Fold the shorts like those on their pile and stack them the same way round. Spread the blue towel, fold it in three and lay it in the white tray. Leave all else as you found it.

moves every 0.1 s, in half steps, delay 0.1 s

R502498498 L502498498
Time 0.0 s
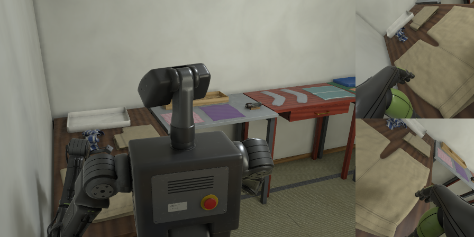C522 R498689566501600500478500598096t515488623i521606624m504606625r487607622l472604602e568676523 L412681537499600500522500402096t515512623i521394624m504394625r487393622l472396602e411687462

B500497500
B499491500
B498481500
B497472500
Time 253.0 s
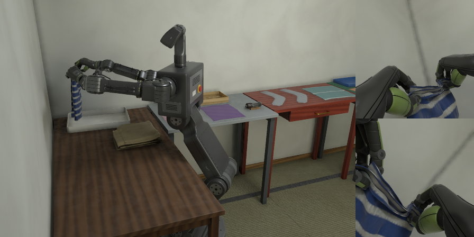C522 R334630786423560523439421502000t518541624i524556626m505556626r487549622l473551609e459642783 L340629756458546579556581482000t515457622i519442625m505443625r487448622l473447609e401613645

R486508534502500500500 L490508535505496495500
R487508530502500500500 L493506531505498495500
R487506526504498499500 L493506527505498497500
R490504521 L494504523505496497500
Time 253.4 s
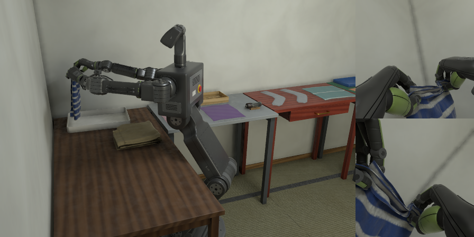C522 R330632795423560523439421500000t518541624i524556626m505556626r487549622l473551609e457637782 L337632765459545579559579486000t515457622i519442625m505443625r487448622l473447609e403617655

R495502517502500500500 L497504518505496495500
R498502512502500500500 L500502512505498495500
R501500506 L501498506505498497500
R502498498502500500500
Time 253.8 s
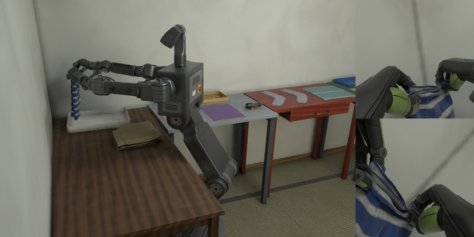C522 R328634799423559523438421498000t518541624i524556626m505556626r487549622l473551609e455632781 L335633769458543580562578490000t515457622i519442625m505443625r487448622l473447609e405620661

L502498498
hold
hold
hold
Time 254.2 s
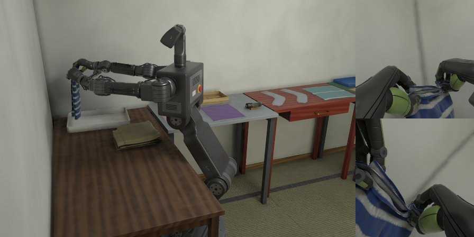C522 R327634800423559524439421497000t518541624i524556626m505556626r487549622l473551609e455631781 L335633770458543580563577491000t515457622i519442625m505443625r487448622l473447609e405621663

hold
R505500493 L503496494
R508500491 L503496492
R508498491
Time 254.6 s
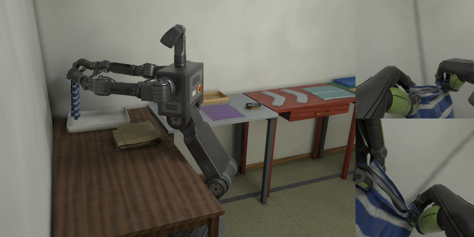C522 R327634800423559524439421497000t518541624i524556626m505556626r487549622l473551609e455631781 L335633770458543580563577491000t515457622i519442625m505443625r487448622l473447609e405621662

R505496493 L503496494
R505498495
hold
hold
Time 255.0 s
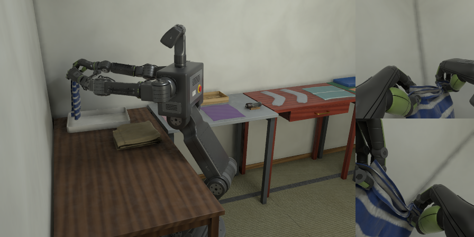C522 R328634799423559524439421497000t518541624i524556626m505556626r487549622l473551609e455632781 L335633769458543580563577491000t515457622i519442625m505443625r487448622l473447609e405621662

hold
hold
hold
hold
hold
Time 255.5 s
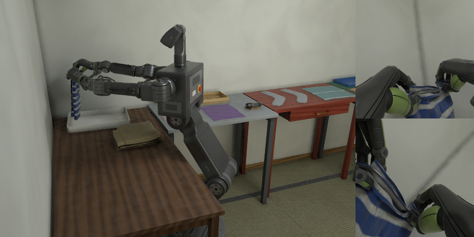C522 R328634799423559524439421497000t518541624i524556626m505556626r487549622l473551609e455632781 L335633769458543580563577491000t515457622i519442625m505443625r487448622l473447609e405621662

hold
hold
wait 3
R505502495 L505500497
R507508497 L507506497
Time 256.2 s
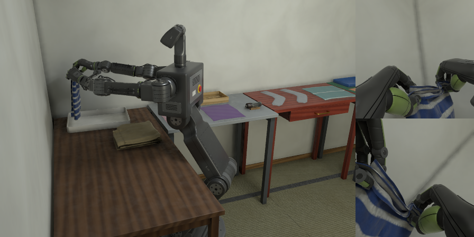C522 R328634799423559524439421497000t518541624i524556626m505556626r487549622l473551609e455632781 L335633769458543580563577491000t515457622i519442625m505443625r487448622l473447609e405621662

R509514497 L506514499
R509518497 L508520499e505510509
R511526498 L510524500
R513532498 L512526500
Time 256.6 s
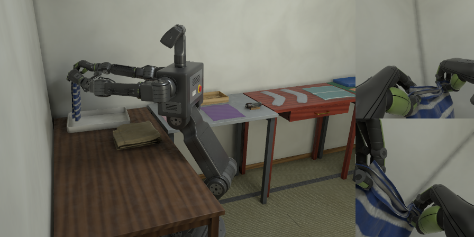C522 R328637799423559524439421497000t518541624i524556626m505556626r487549622l473551609e456635781 L336637770458543580563577491000t515457622i519442625m505443625r487448622l473447609e405622662

R512534500 L512532500
R512534500 L514536500
R514534500 L514534500
R514534500 L514532502
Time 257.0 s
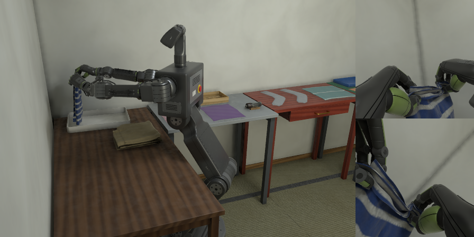C522 R330645800423559524439421497000t518541624i524556626m505556626r487549622l473551609e457641782 L338644770458543580563577491000t515457622i519442625m505443625r487448622l473447609e405627663

R516532501498498498500 L514528502498500498500
R518530501499496496500 L518530501494498497500
R520530501497496495500 L520530501492498497500
R522532502496496497500 L524532504493498495500
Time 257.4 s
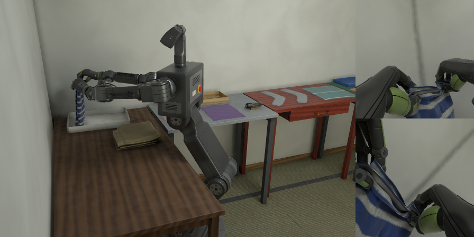C522 R333652801424561522437422497000t518541624i524556626m505556626r487549622l473551609e460646783 L340651771458545579564576490000t515457622i519443625m505443625r487448622l473447609e406630664

R526534502496496497500 L526532504495498495500
R528534505497496495500 L528534505494498497500
R530534505497496495500 L530534505492498497500e507524507
R530532505496496497500 L532532505493498495500e507530505
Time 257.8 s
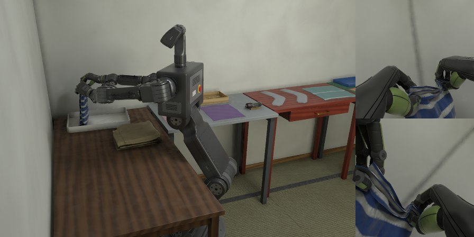C522 R338660802425563518435424497000t518541624i524556626m505556626r487549622l473551609e465649787 L345659773459550576566574488000t515457622i519443625m505443625r487448622l473447609e407633665

R532534503496494497500 L532534505495498495500e509532506
R532534503499494496500 L532534505494498497500e511534506
R532532505499496496500 L534532506494498497500e511532506
R532532505496496497500 L534530506494498497500e511524508
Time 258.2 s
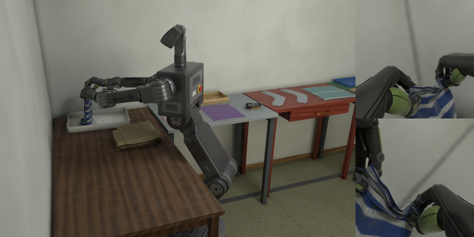C522 R344668804426565514433425496000t518541624i524556626m505556625r487549622l473551609e471651792 L352668775459555573569571485000t515457622i519443625m505443625r487448622l473447609e408639665

R532532505496496497500 L532530505495500495500e511524508
R530530503497496495500 L530530505495500495500e513528508
R530528503497496495500 L528530505494498497500e517532509
R530528505498496498500 L530528505494498499500e516530511
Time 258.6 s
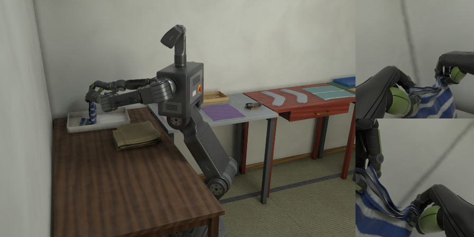C522 R350676806427568511432427496000t518541624i524556626m505556625r487549622l473551609e477652796 L358675776460559570571568483000t515457622i519443625m505443625r487448622l473447609e410645666

R530528505 L532528505e517530509
R530528505498498498500 L532526505498500500500e516526511
R530526503498496498500 L530526505496500497500e516522511
R530524503498496498500 L530526505e518524511
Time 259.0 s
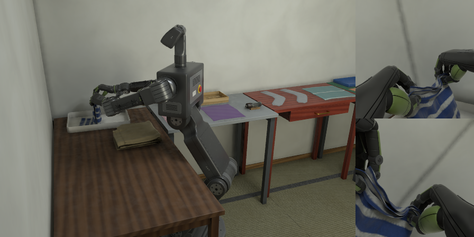C522 R356683808428569508431428496000t518541624i524556626m505556625r487549622l473551609e482654799 L365682778460561568572567481000t515457622i519443625m505443625r487448622l473447609e413651667

R532528503 L532528505496498499500e522530512
R532526505498498498500 L532526505496498499500e520526512
R532524505498496498500 L532524505496498499500e518520513
R530522505498496498500 L532522505496500499500e520522512
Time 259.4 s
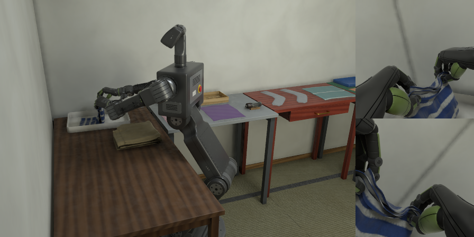C522 R363689809429570506429429495000t518541624i524556626m505556625r487549622l473551609e487656801 L371688780460564566573566480000t515457622i519443625m505443625r487448622l473447609e417657669

R530524505498496498500 L530522505496500499500e525526510
R530522505498496498500 L528524503496500497500
R530522505498498498500 L528522505
R528522505498498498500 L528520505498498500500
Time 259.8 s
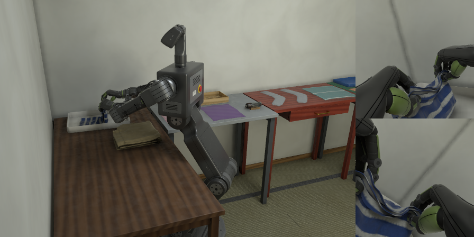C522 R369695811430571503429430494000t518541624i524556626m505556625r487549622l473551609e491655803 L377694782461566564574564478000t515457622i519443625m505443625r487448622l473447609e421661671

R528520505498498498500 L530522505496498499500
R530520505498498498500 L532520505
R532522505500498498500 L530522505498500500500
R532522505500498498500 L532522505498500498500
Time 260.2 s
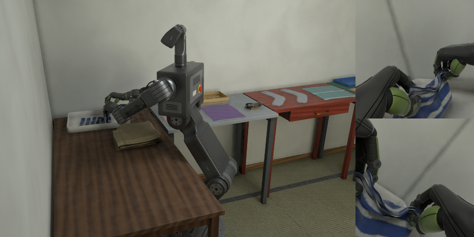C522 R375700813431573501427431494000t518541624i524556626m505556625r487549622l473551609e495656804 L383699783461568562574563478000t515457622i519443625m505443625r487448622l473447609e425664673

R530520505498498498500 L531520507498500498500
R530520505 L530520505496500499500
R528516505498498500500 L526516504
R522512502500496500500 L522512504498498500500
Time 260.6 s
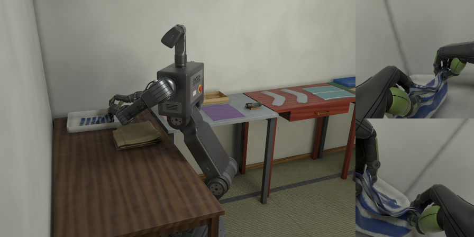C522 R382705815432574500427432494000t518541624i524556626m505556625r487549622l473551609e499657805 L390704785461570561575562476000t515457622i519443625m505443625r487448622l473447609e429667676

R516510503500496498500 L518510501498498498500e519512509
R510506500 L512504500498500498500e515512505
R506500499 L504500499498500500500
hold
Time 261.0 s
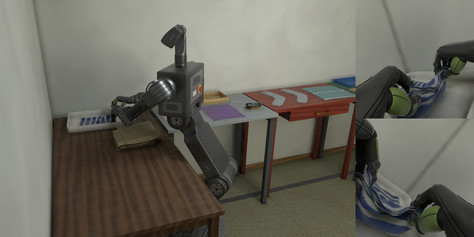C522 R385708816433574498426433492000t518541624i524556626m505556625r487549622l473551609e501656806 L393707786461571559576561476000t515457622i519443625m505443625r487448622l473447609e432669677

hold
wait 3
R498496498
R498494500 L499496496
hold
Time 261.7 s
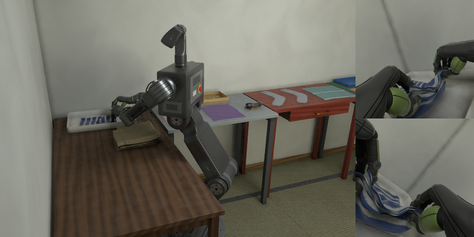C522 R385708816433574497426433492000t518541624i524556626m505556625r487549622l473551609e501656806 L393707787461571559575561476000t515457622i519443625m505443625r487448622l473447609e433669678

R500496498
L502498498
hold
R503498496499500496500 L504500499498502500500
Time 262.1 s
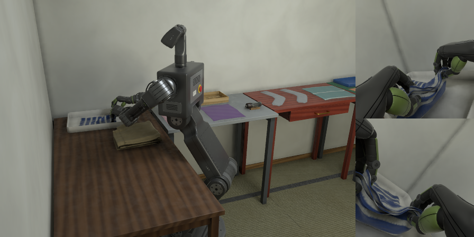C522 R385708816433574497426433492000t518541624i524556626m505556625r487549622l473551609e500656806 L393707786461571559575561476000t515457622i519443625m505443625r487448622l473447609e433669677

R506502499500502490500 L506500499494504497500
R510504500500502486500 L508502499492504497500
R512508500500502486500 L512504502492502497500
R512508500502502488500 L516506503492502497500
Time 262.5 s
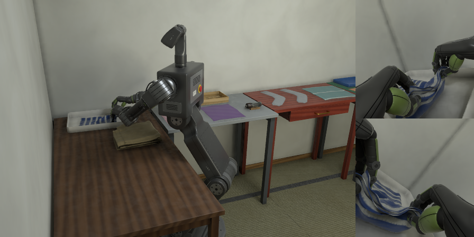C522 R386709816438578498422438493000t518541624i524556626m505556625r487549622l473551609e500654807 L394708787464574557576559472000t515457622i519443625m505443625r487448622l473447609e432669677

R514510502502502488500 L516506503490504496500
R512510500500500486500 L514506502490504496500
R512510500500502486500 L514504502492504497500
R510506500500502488500 L512504500492504497500
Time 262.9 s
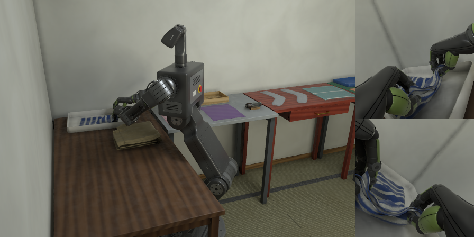C522 R389712817445584499416446493000t518541624i524556626m505556625r487549622l473551609e500650809 L397710788467578553577555467000t515457622i519443625m505443625r487448622l473447609e433668679

R508506499500502488500 L510502500493504495500
R506500499502502490500 L506500499494502497500
L502498498
hold
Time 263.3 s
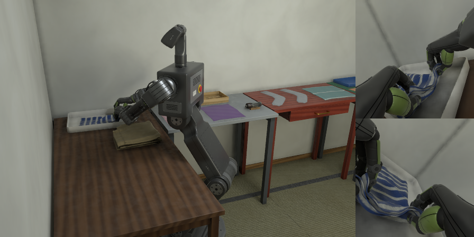C522 R390714818453588500412453495000t518541624i524556626m505556625r487549622l473551609e499646810 L399711788470582549577551462000t515457622i519443625m505443625r487448622l473447609e433668680

hold
Rm500491496 Lm500507497
Rt500522490i496486494m500493497r500502500l499501500 Lt502482492i501514495m500506498r500499500l500499500
Rt499509496i497493497m500497498r500505500l499505500 Lt501494498i502508498m500503499r500497500l500496500
Rt498498500i498500499m500501499r500507500l500505500 Lt500504501i502502499m499500500r500495500l500495500
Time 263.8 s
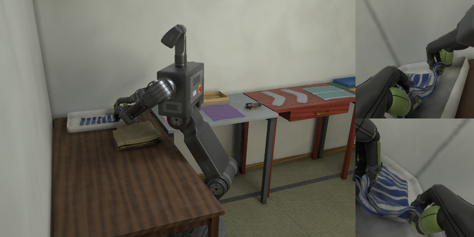C522 R391714818453588500412453495000t517541624i522556626m504556625r487550622l472552609e499645810 L399711788470582549577551462000t516457622i520442626m504443625r487448622l473446609e433668680

Rt498496501i500501500m500502500r500507500l500505500 Lt499506502i501500500r500495500l500495500
Rt498495501l500504500 Lt499506502
Rt499494501i500504500m500504501r500505500l500506500 Lt499507501i500497500m500497500r500496500l500496500
Rt500496500i500503500m500503500 Lt500504500
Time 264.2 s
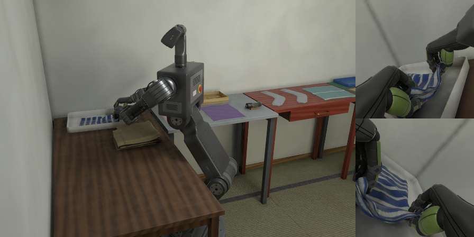C522 R391714818453588500412453495006t515536624i521557626m504557625r487558622l472559609e499645810 L399711788470582549577551462006t515464625i521442626m503443625r487442622l473440609e433668680

Rt500498500 L503496496t500501500
hold
Rt500497500i500503500m500503500r500503500l500503500 Lt500502500i500497500m501497500r500497500l500497500
R503496496
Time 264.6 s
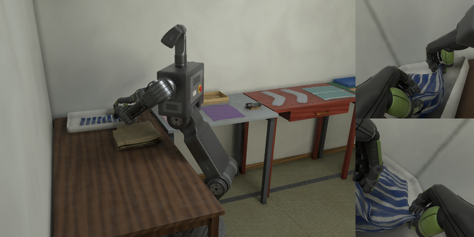C522 R391714818453588500412453495012t515533624i521560626m504560625r487561622l472563609e499645810 L399711788470582549577551462012t515467625i521440625m504440625r487440622l473438609e433668680

Ri500503500m500503500r500503500l500503500 L502496498t500503500i500497500m500497500r500497500l500497500
R504494499t500497500i500504500m500504500r500503500l500504500 L504494499t500504500i500496500m500496500r500496500l500496500
L505494497m500497500
R505494497t500495500i500505500m500505500r500505500l500505500 L505494497t500505500i500495500m500495500r500495500l500495500
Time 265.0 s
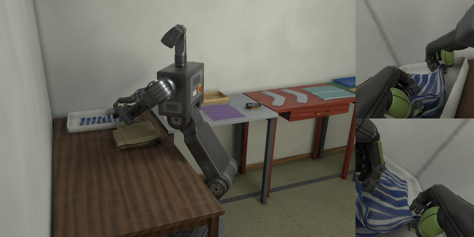C522 R391713818453588501412453495020t515529624i521565626m504565625r487565622l472567609e499645810 L399711788470582549577551462020t515471625i521435625m504435625r487435622l472433610e433668680

R505494497t500497500i500502500m500502500r500503500l500503500 L505494497t500503500i500497500m500497500r500497500l500497500
R507492497t500495500i500504500m500504500r500504500l500504500 L507492497t500504500i500496500m500496500r500496500l500496500
R511492498t500497500 L511492498t500503500
R516490501t501496500i500504500m500504500r500504500l500503500 L516490499t500504500i500497500m500497500r500497500l500496500
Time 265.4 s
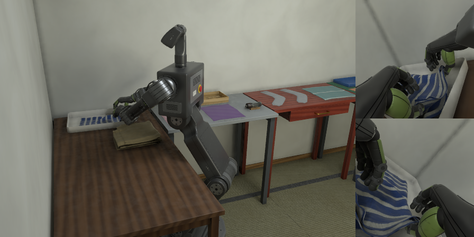C522 R392713818453588500412453495030t514525624i521569626m504569625r487570622l472572609e500645811 L400710788470582549577551462029t515475625i521431625m504431625r487430622l472428610e433668679

R524488504l500502500 L522488500i500497500m500497500r500497500
R524484502t500497500i500503500m500503500r500503500l500503500 L522486500t500504500i500497500m500497500r500497500l500497500
R524484502t500497500m500503500r500503500l500503500 L525484498i500497500m500497500r500497500l500497500
R520482501t500496500i500503500m500503500r500503500l500504500 L523484498t500504500i500497500m500497500r500497500l500497500
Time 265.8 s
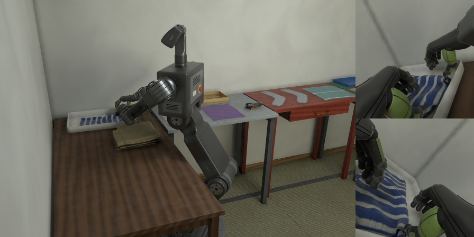C522 R396710819453588501412453495037t515521624i521573626m504573625r487573622l472575609e504643812 L405708789470582549577551462037t515479625i521427625m504427625r487426622l472424610e433668679

R514480500r500503500 L517482495i500497500m500497500r500497500l500497500
R505476497498498498500t500496500i500504500m500504500r500504500l500504500 L514478492500504502500t500504500i500496500m500496500r500496499l500496500
R501470496499498494500m500503500 L512476488497506504500
R496462499500500490500t500495500i500505500m500505500r500505500l501505500 L514470480495508505500t500505500i500496500m500496500r500496500l500496500e476490484
